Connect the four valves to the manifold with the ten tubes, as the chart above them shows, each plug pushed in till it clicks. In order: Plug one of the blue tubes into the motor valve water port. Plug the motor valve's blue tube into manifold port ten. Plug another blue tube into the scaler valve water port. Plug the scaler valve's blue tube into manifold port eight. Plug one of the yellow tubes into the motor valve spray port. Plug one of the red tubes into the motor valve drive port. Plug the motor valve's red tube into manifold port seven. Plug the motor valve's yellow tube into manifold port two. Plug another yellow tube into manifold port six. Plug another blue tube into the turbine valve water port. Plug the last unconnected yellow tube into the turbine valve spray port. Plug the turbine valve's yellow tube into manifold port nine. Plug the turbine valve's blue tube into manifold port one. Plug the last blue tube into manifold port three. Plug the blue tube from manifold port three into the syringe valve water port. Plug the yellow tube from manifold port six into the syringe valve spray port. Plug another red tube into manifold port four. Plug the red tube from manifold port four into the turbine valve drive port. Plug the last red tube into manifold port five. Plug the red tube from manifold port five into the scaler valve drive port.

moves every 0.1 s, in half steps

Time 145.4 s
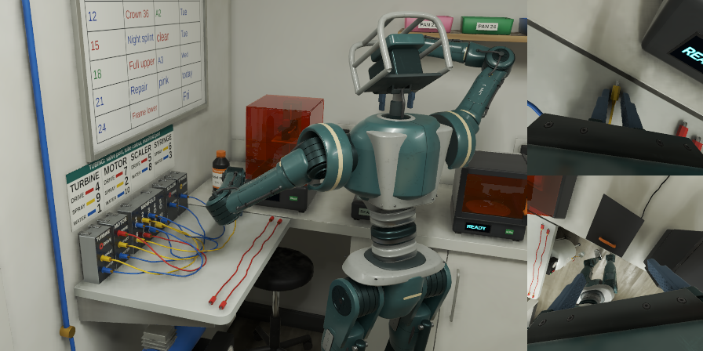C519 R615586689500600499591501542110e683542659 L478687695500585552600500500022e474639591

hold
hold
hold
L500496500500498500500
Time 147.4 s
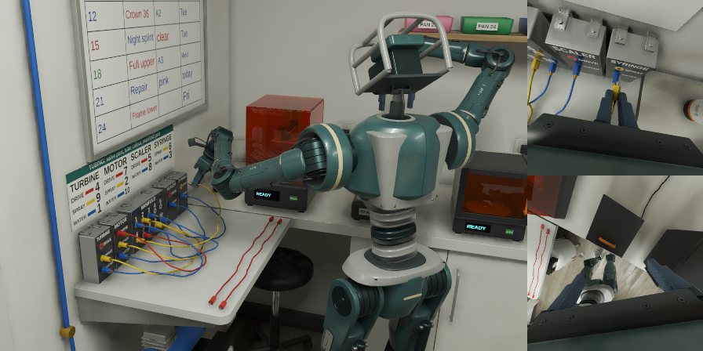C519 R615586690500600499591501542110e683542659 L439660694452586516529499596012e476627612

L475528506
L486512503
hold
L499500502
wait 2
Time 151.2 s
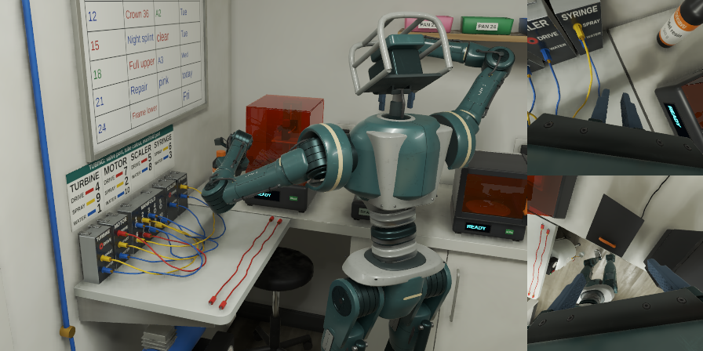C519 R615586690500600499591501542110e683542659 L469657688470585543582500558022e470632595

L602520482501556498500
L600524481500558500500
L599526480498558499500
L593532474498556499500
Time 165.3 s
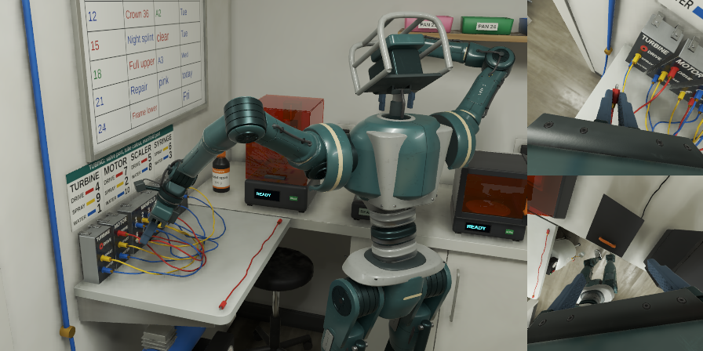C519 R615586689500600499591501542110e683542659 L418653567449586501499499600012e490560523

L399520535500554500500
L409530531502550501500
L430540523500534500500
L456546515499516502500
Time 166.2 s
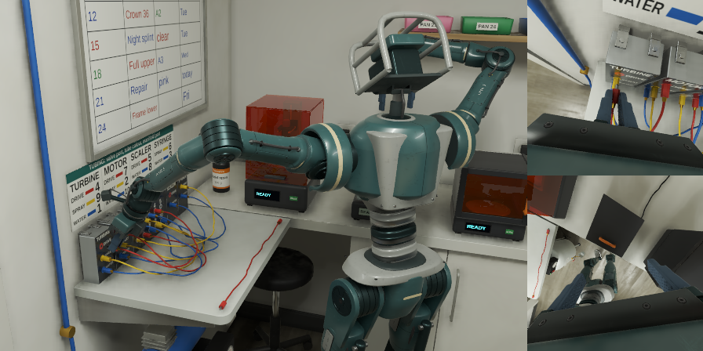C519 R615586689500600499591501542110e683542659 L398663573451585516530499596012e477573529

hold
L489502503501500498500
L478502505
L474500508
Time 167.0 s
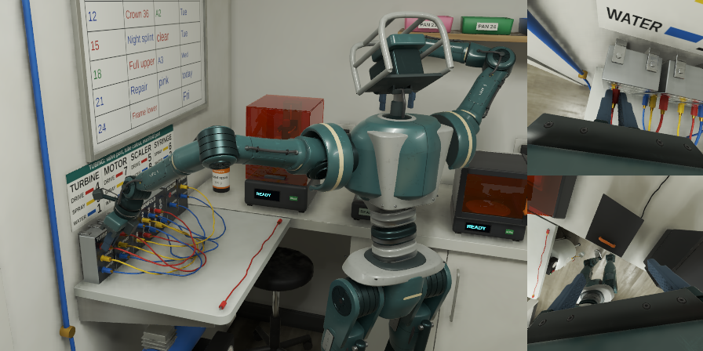C519 R615586689499600499591501542110e683542659 L393663575452586516530499596012e474578531

L474502508
L475502506
hold
hold
hold
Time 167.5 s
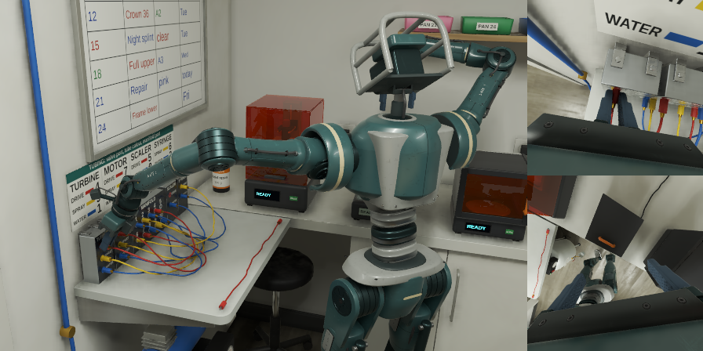C519 R615586689499600499591501542110e683542659 L392663575453587516530499595012e473579532

L495502501
L503502499
L505502499
hold
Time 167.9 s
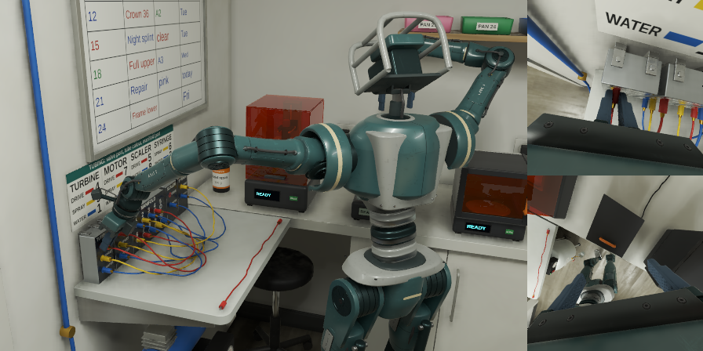C519 R614586690500600499591501542110e683542659 L392663575451586516530499596012e474578531

hold
L504502500499500497510
hold
L500498500
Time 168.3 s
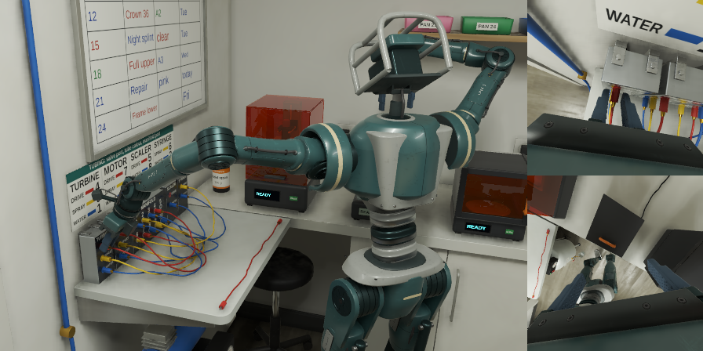C519 R615586689500600499591501542110e683542659 L392663575452586516529499596022e474578531

hold
L503496499
L520478494500498500500
L542460485500490500500
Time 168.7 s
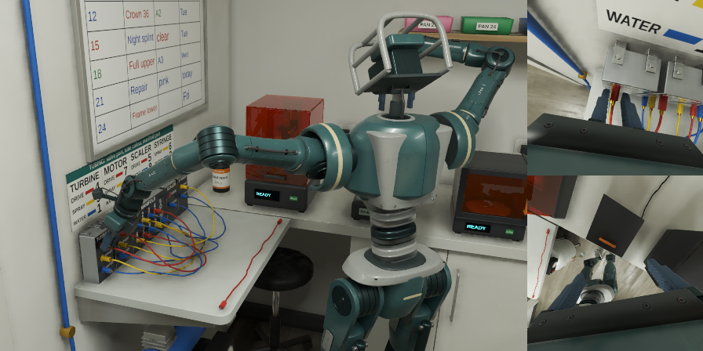C519 R614586690500600499591500542110e683542659 L394661575452586516529498596022e475576530

L568464473499474502500
L587484468499458502500
L597502467500450500500e536454487
L601512465501444498500
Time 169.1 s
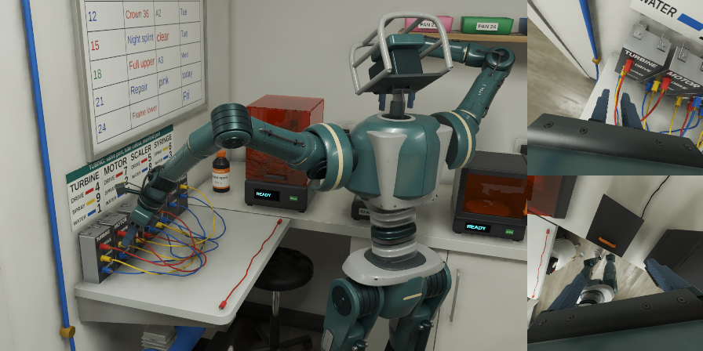C519 R615586689500600499591501542110e683542659 L408657570449586505508499600022e483564528

L602520463501442498500
L603526464500442500500
L603530469500444500500
L605532473500444500500
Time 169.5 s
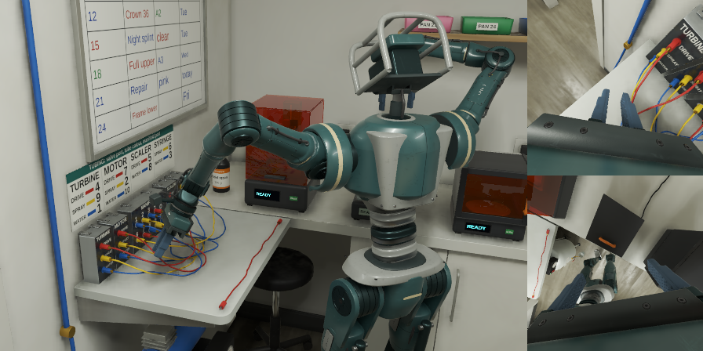C519 R615586690500600499591501542110e683542659 L433662562453586483463498593022e487562524

L606532475498444499500
L607530478499444497500
L608530479501442498500
L607528481500442500500
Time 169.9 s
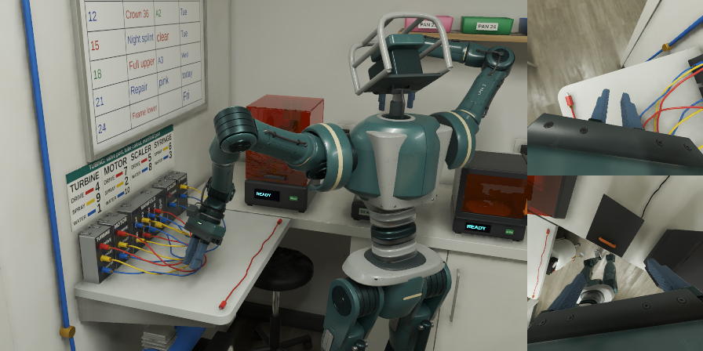C519 R615586690500600499591501542110e683542659 L455668557464587466429499570022e485566524

L607528481500444500500
L606530480498444499500
L576532471498454499500e491538492
L537536462501468498500e514542469
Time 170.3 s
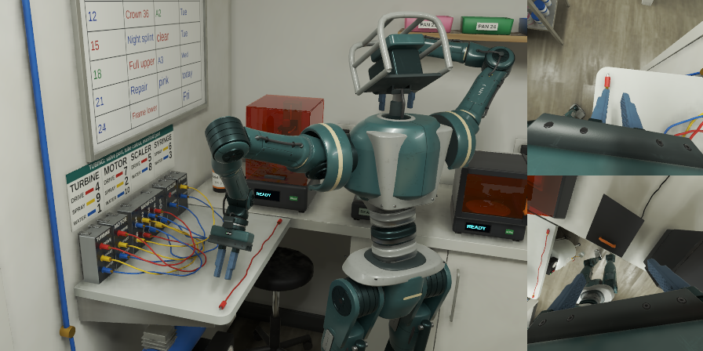C519 R615586690500600499591501542110e683542659 L475674553479587455409499541022e481573525

L512530468501484498500e517528468
L502516480e508512486
hold
hold
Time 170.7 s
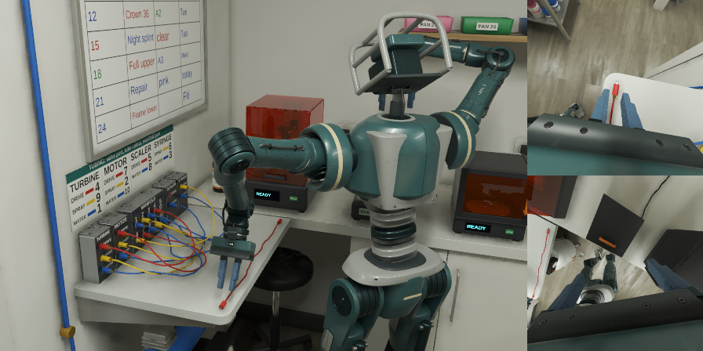C519 R615586689500600499591501542110e683542659 L477679547484587453405500531022e483576521

hold
hold
L493522489502498501500e498510499
L487542478e498526496
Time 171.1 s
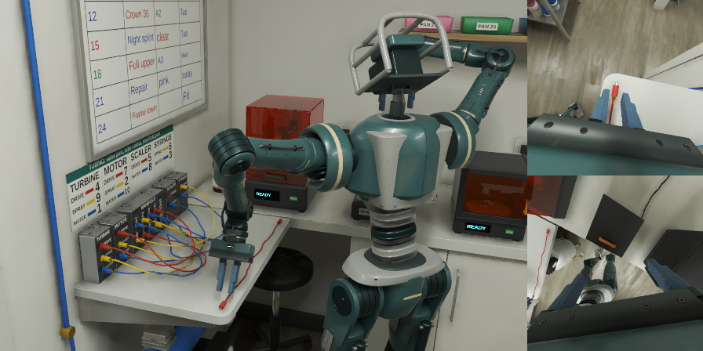C519 R615586690500600499591501542110e683542659 L477680547484587453405499531022e483577521

L491546480500498500500e495532492
L496538491e495534492
L498526499e497526493
L500516500e500520496
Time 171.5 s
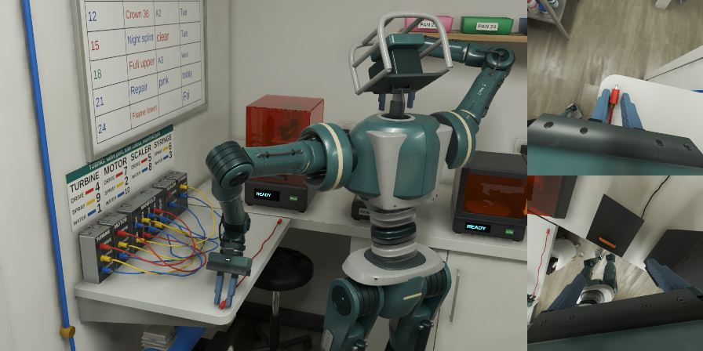C519 R615586689500600499591501542110e683542659 L475689544485587453405499530022e482584520

L502506501
hold
hold
L502502501
L502500501503500499478
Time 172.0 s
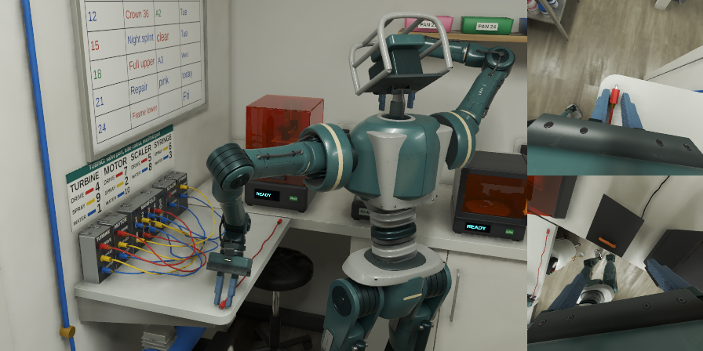C519 R615586690500600499591501542110e683542659 L475689544484587453405499530022e483585519

hold
hold
hold
L500496500
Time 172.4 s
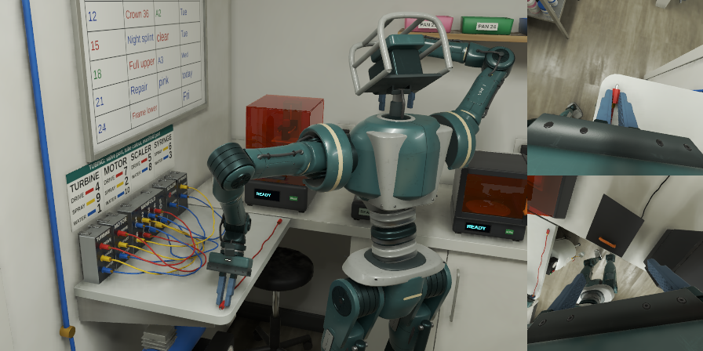C519 R615586689500600499591501542110e683542659 L475689544484587454405499530012e483585519

L498472503500502500500
L491444511500508500500
L473430537500522500500
L453430563498534499500
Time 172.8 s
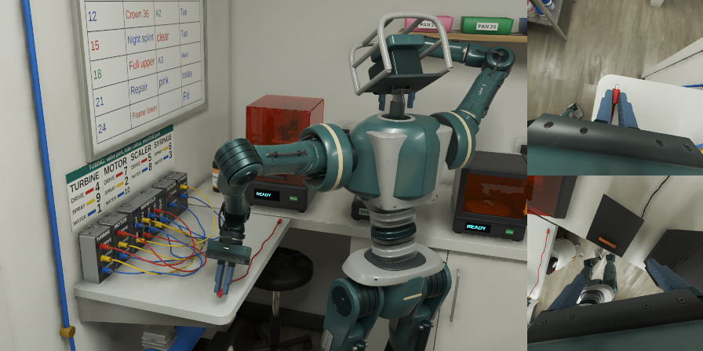C519 R615586689500600499591501542110e683542659 L473679547481588456407499537012e488581516

L439434578497540501500e488512509
L436436583500542500500
L437434586500542500500
L438436587500542500500
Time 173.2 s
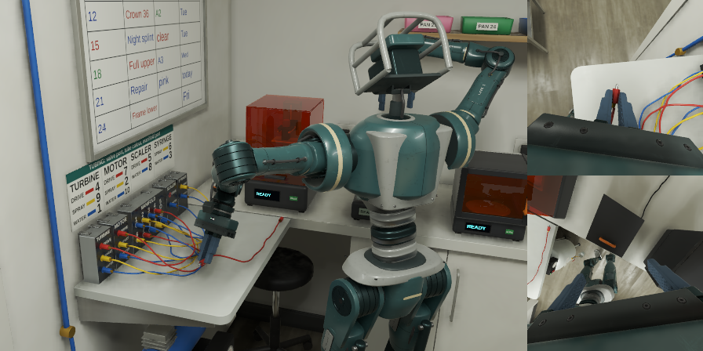C519 R615586689500600499591501542110e683542659 L460665564469587462422499563012e485583518

L440444595499542502500
L446454605499544502500
L455466617500544500500
L462478624502544501500
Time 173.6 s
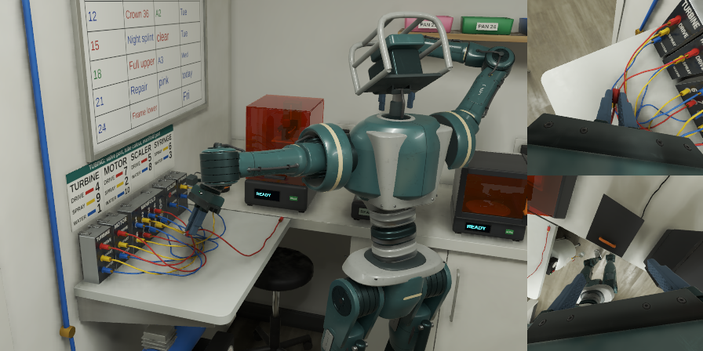C519 R615586689500600499591501542110e683542659 L449654586458587474446499584012e475588528

L467484627502544501500
L470486627502544501500
L470488627502544501500
L468492626501544503500
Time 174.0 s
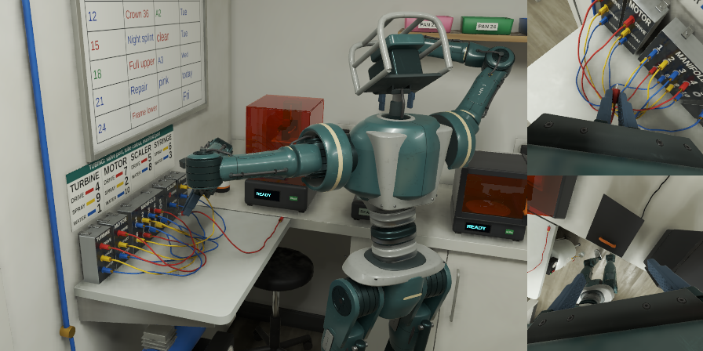C519 R615586689500600499591501542110e683542659 L442651613451587489475498597012e465596544

L467502625499544502500
L466514618500542500500e479522574
L466526610502540501500
L465534605502540501500
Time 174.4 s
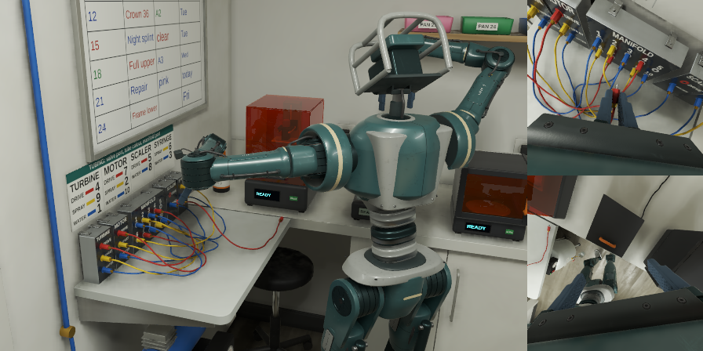C519 R615586690500600499591501542110e683542659 L435653638450586504506499600012e460602561

L465544593502538501500
L465548581502534501500
L468550553502522501500
L471548525500510500500
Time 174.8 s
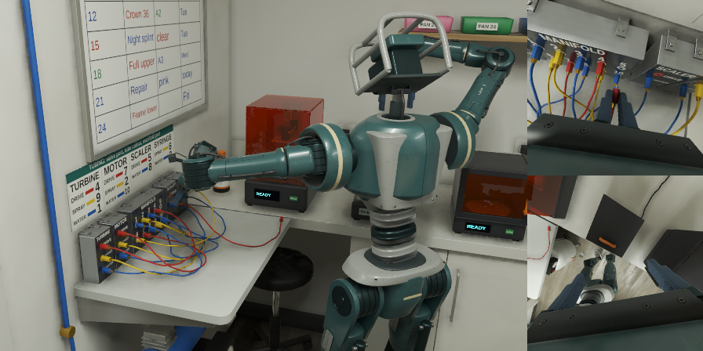C519 R615586690500600499591501542110e683542659 L428662656452586516529499596012e459607572

L478530505
L486512501
L491502499
hold
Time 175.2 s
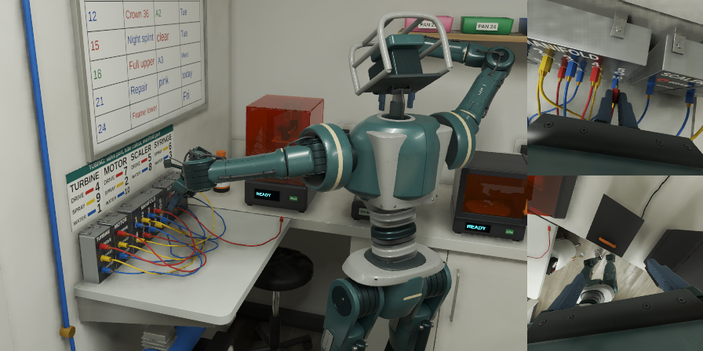C519 R615586689500600499591501542110e683542659 L425666657452586516530499595012e460608573

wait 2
L500500500
L497500501
L488500504502500501500
L477498507
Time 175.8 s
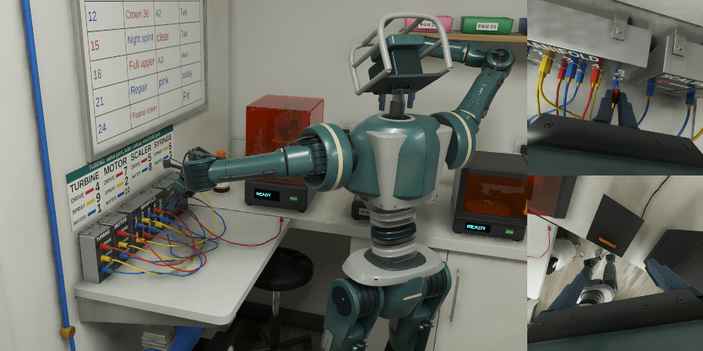C519 R615586689500600499591501542110e683542659 L423666657451586516530498596012e460608574

L475498506
L480498506
L482500506
L481500505
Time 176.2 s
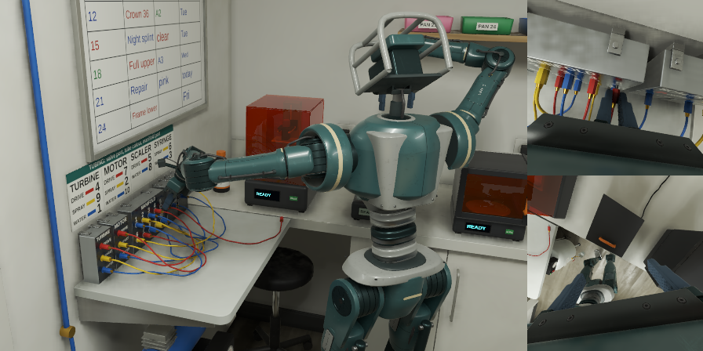C519 R615586689500600499591501542110e683542659 L420666658452586517530498595012e460608575

L475500506
L473500507
L475500506
hold
